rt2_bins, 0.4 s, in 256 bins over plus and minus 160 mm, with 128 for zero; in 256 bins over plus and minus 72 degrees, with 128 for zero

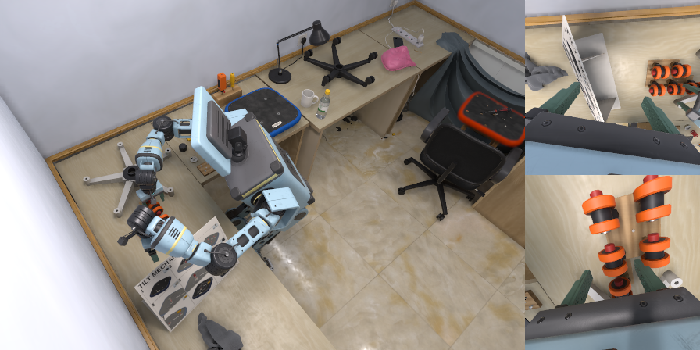R 531 -85 877, -1 1 -100, 96 27 -1, 75. L 571 239 1081, 0 0 -100, 0 -100 0, 110. Base. Camera 483 898 2333, -28 -53 -80, -92 38 7

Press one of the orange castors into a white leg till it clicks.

0 130 125 96 128 128 128 81 128 128 128 128 128 128 0 128 128 128
